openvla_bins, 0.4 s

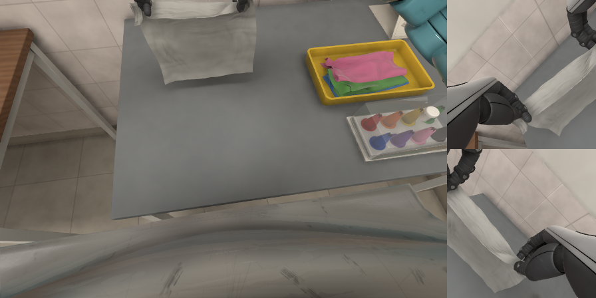R 34 -276 417, 1 44 90, -18 -88 43, 0, tips 16 52 121, 20 67 124, 4 66 124. L -148 -259 401, 0 44 90, 9 89 -44, 0, tips 11 -62 119, 20 -46 121, 4 -73 124. Base. Head -9 66. Camera 547, 0 -41 -91

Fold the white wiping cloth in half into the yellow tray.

160 137 116 126 129 127 0 128 128 128 128 128 128 128 128 128 161 138 116 127 128 128 0 128 128 128 128 128 128 128 128 128 128 128 128 128 128
